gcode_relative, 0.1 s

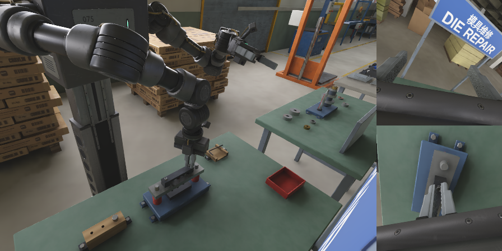R 495 41 135, 0 0 -100, 95 31 0, 9. L 576 273 485, 92 -39 -7, -35 -87 34, 110. Base. Camera 828 -402 670, -52 65 -55, 75 66 6

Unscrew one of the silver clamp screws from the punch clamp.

T1 G91 G1 X0.1 Y0.0 Z0.0 A0.3 B0.2 C12.7 S0.5
